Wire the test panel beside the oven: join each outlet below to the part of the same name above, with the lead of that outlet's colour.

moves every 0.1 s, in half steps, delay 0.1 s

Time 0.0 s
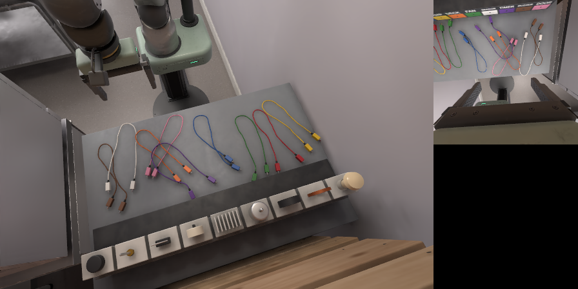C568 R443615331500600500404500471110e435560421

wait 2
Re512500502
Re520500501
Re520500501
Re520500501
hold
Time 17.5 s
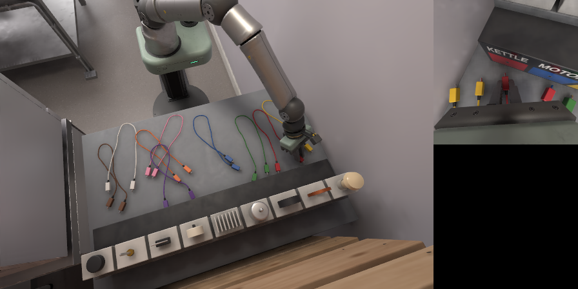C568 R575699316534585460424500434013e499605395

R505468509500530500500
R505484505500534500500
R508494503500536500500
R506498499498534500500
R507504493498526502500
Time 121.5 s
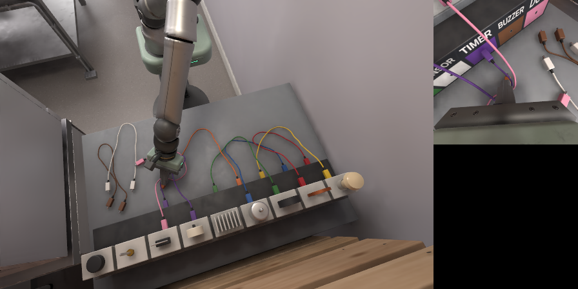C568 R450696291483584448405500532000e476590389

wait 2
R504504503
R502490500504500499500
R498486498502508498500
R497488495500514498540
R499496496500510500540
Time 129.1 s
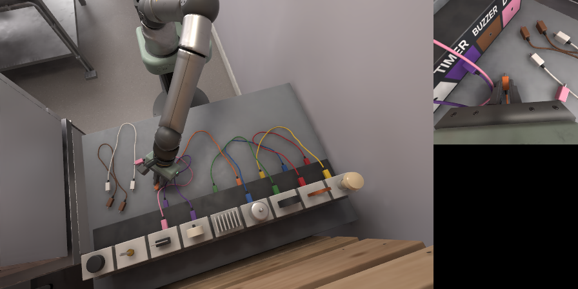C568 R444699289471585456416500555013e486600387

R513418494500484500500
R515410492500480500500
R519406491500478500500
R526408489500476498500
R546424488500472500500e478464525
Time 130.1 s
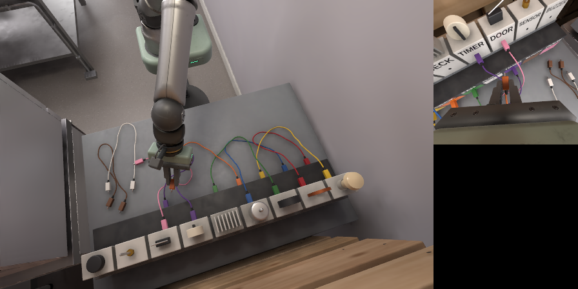C568 R467664284495585448400500510013e475581398

R599504485500462500500
R597504485500464500500
R583512481500472498500
R562522474500480498500
R540530471498488500500
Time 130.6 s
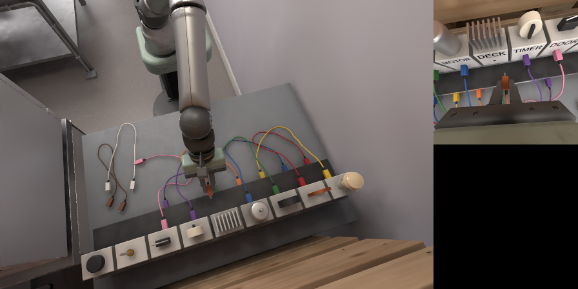C568 R493665279512586450403500477013e475585393

R520530472498494500500
R508518483
R501506492
R500500500
hold
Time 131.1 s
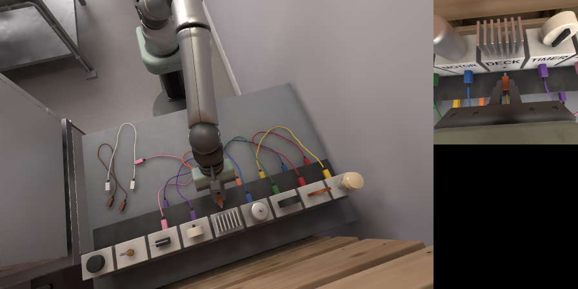C568 R499671274516585450404500471013e476591387

R500500500
R503500492
R506500487502500500500
R504500484
R504500486
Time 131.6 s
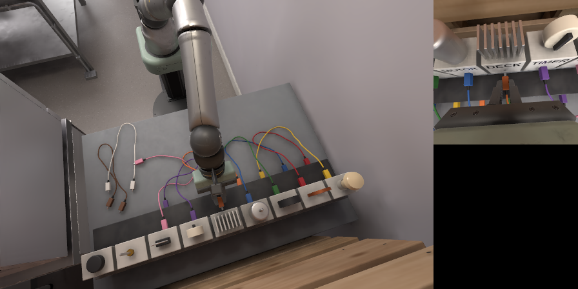C568 R500671272516586451404501471013e476593386

R504500486
R504500484
R507500479
R508498473
R507498479
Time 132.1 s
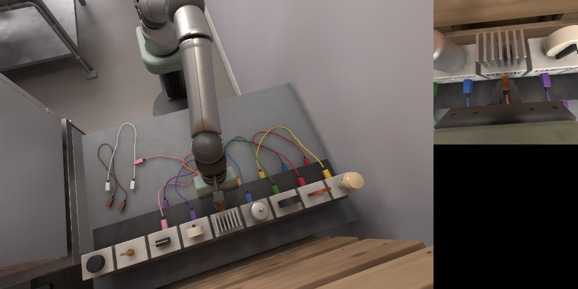C568 R501671268515586452404500471013e476597383

R507498477
hold
hold
R504500486
R503500494
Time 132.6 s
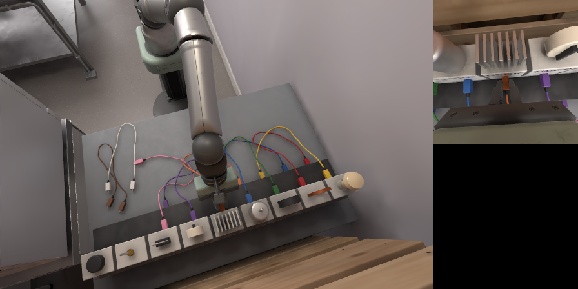C568 R501671268515587453404501471013e476599382

R501500496
hold
hold
R500498498
R500498502
hold
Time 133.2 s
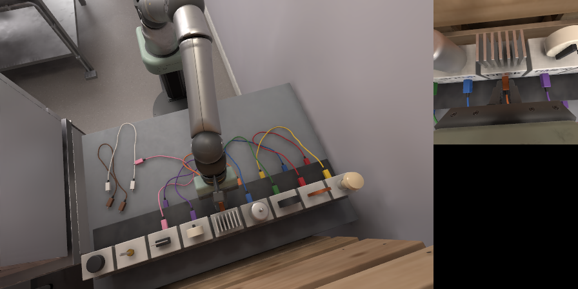C568 R501671268516586451404501471013e476597383

R500498502500500500519
hold
hold
hold
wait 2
R494480513
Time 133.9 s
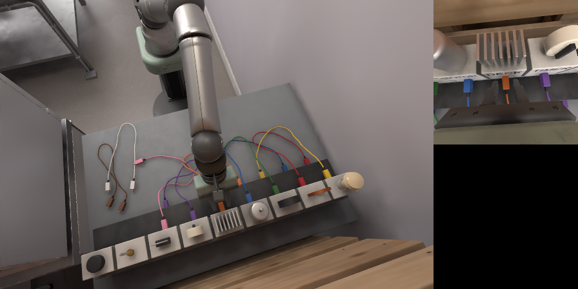C568 R501671269516586451404501471032e476596383

R484462526
R459466531498504500500
R433486529500508500500
R413502529500510500500e473462523
R401512527500512500500e469466518
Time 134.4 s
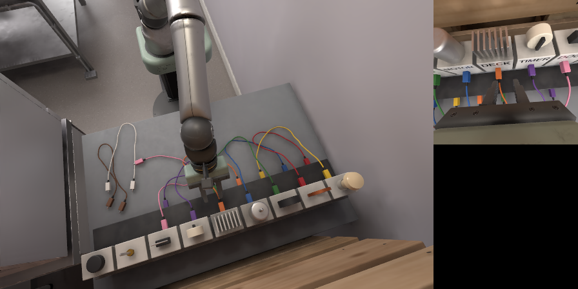C568 R492665275514585450404500473032e472587390

R397518526500512500500e462470513
R397520526500510500500e458474510
R399520527500510500500
R400520525502510500500
R399520527502510500500
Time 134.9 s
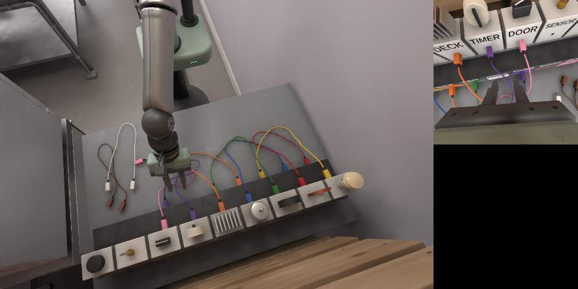C568 R464670282509585448401501484032e462579393

R399522527500510500500
R399520527500510500500
R400524525500510502500
R404530525500512502500
R412540524500512500500
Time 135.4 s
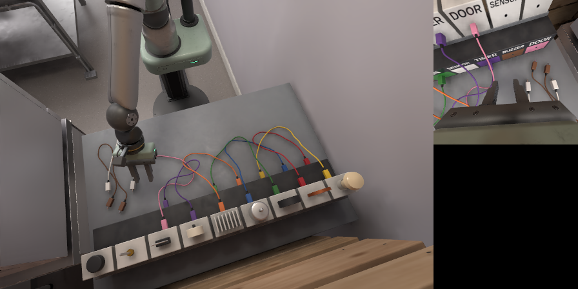C568 R437676289504585448400500493032e448575394

R435544517500510500500
R460540511500508500500
R483524506500506500500
R494506501
hold
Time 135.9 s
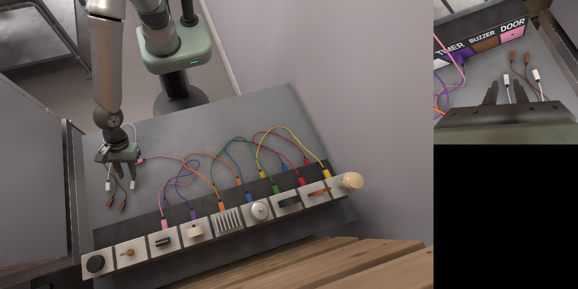C568 R421685294499585447400500502032e438576391

hold
R501524492500496500500
R502548484500492500500
R498550484500494500500
R499538490500496500500
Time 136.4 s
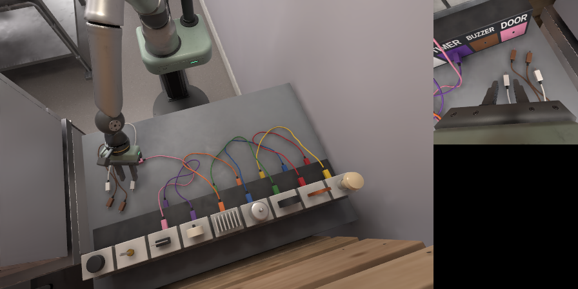C568 R421691292501585447400500499032e435579387

R501532492
R499528494
R501516496
hold
hold
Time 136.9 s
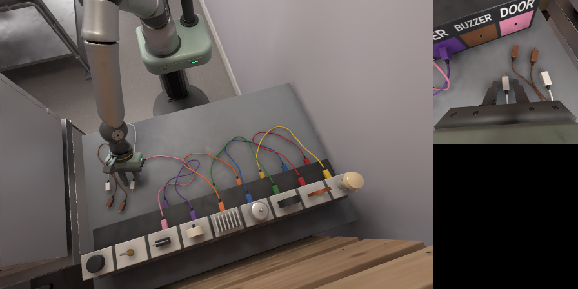C568 R421699290502585447400500497032e431583382

R500498500500500500468
R500500500
hold
hold
hold
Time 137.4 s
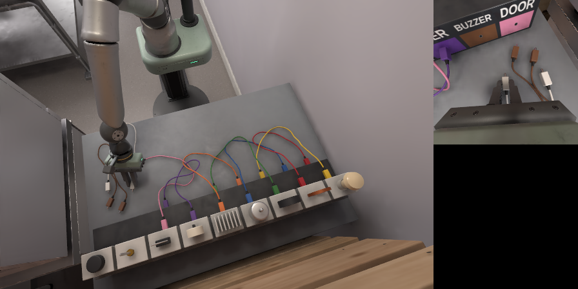C568 R421699290502585447400500497013e431583382

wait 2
R506474503500498500500
R514444504500494500500
R522418505500492500500e543464538
R530410504500492500500e546464545
R550416503500490500500e545470542
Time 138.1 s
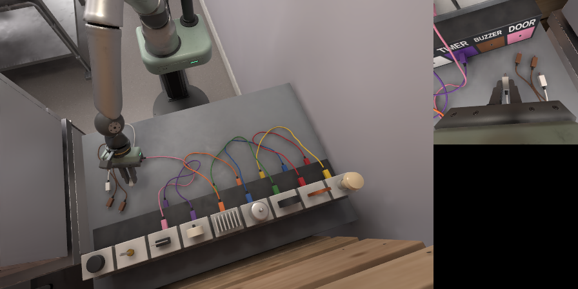C568 R425685291504585447400500493013e436578388

R569436499500488500500e544478532
R589462496500486500500
R602482494500486500500
R604492492500488500500
R606496492500488500500
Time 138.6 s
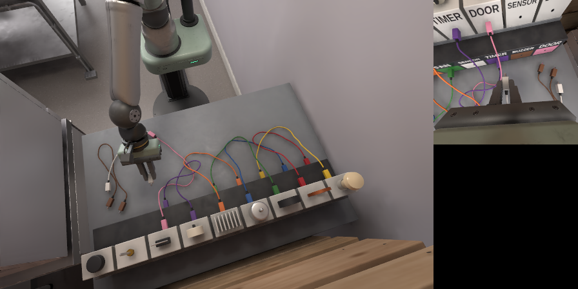C568 R447673290510585448402500481013e448573396

R606496492500488500500
R600502491500488500500
R582528489500492500500
R558554488500494498500
R530572488
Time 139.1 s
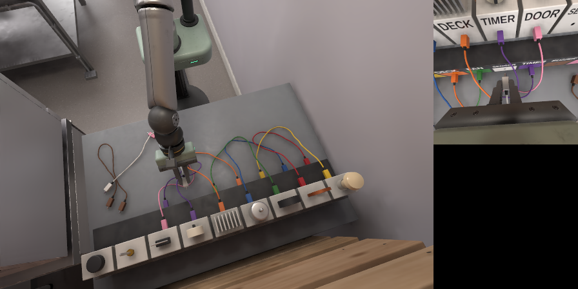C568 R473677287515585450404500472013e459577394

R508578489
R494564487
R482544485
R485520490
hold
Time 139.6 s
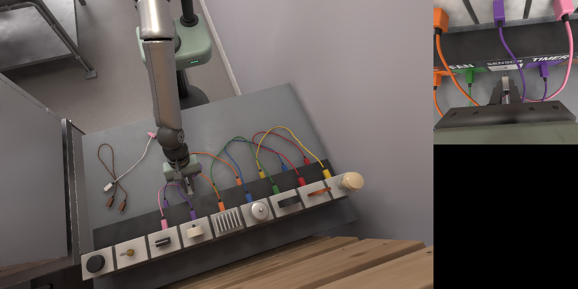C568 R473693284516585450404501471013e458586384

hold
hold
R503502492
R506502485
R504502484502500502500
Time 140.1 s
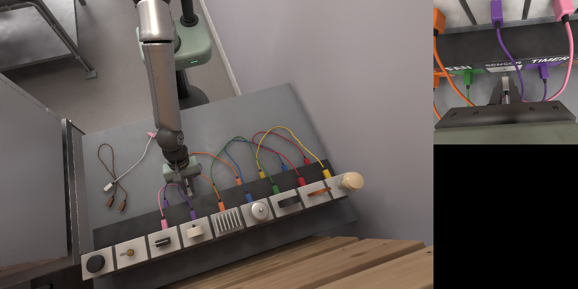C568 R473693283516585450404501471013e458587383

R504500486
R504500486
R504500484
R507500479
R508500473498500500500
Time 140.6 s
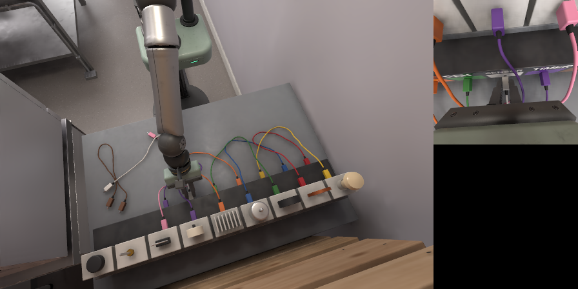C568 R475693279515586451404500471013e460590381

R507500477
R507500475
hold
hold
R504502484
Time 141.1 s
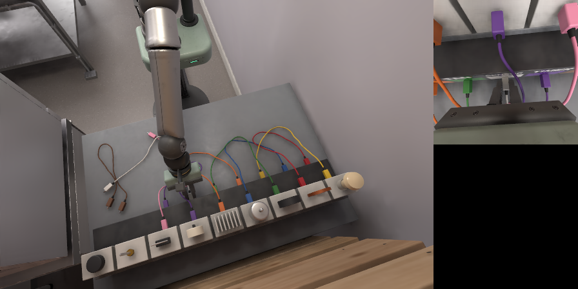C568 R475693279515587453404500471013e462591380

R503502492
R503500494
R503500494
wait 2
R500500498
R500500502
hold
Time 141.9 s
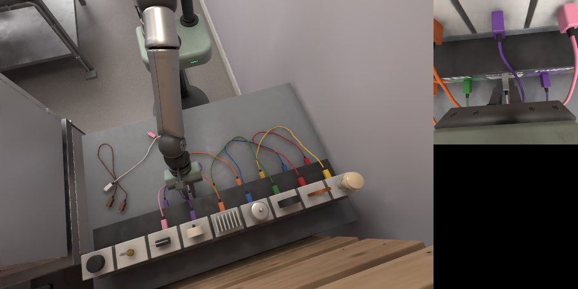C568 R475693278515586451404500471013e461590381

R500500502500500500519
hold
hold
hold
hold
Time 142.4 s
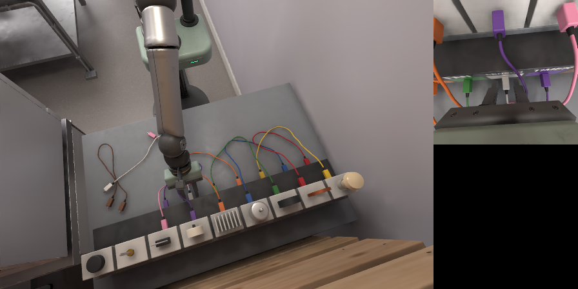C568 R475693279515585450404500471032e460590381

hold
R496480512e504486517
R493458521e502470531
R491440523500504498500e503462539
R486430514500508500500
R479420505500512500500
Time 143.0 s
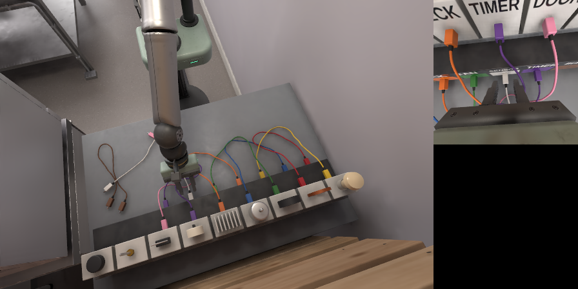C568 R473683283515585450404501473032e461584386

R464420497500518500500
R437446491500522500500
R413478488500524500500
R399500484500526500500
R399508486500524500500
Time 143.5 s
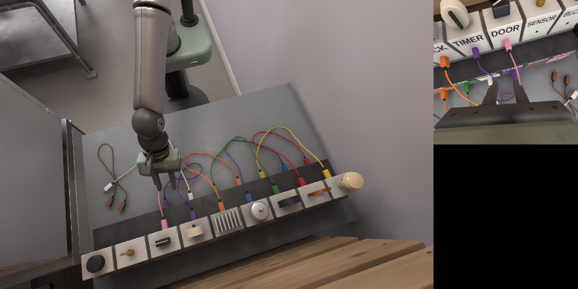C568 R459669282506585448401501489032e461579393

R399510486500524500500
R399512486500524502500
R403516487500524502500
R405522487500526500500e490524470
R415540488500526500500e495534465
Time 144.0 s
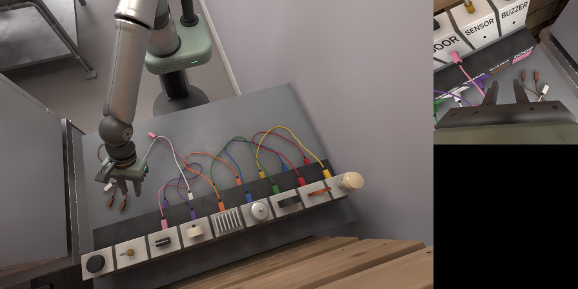C568 R429673277492585448401500515032e455582387

R437560491500524500500e499538464
R458560496500520500500
R482548498500512502500
R496526499500506502500
R500510500
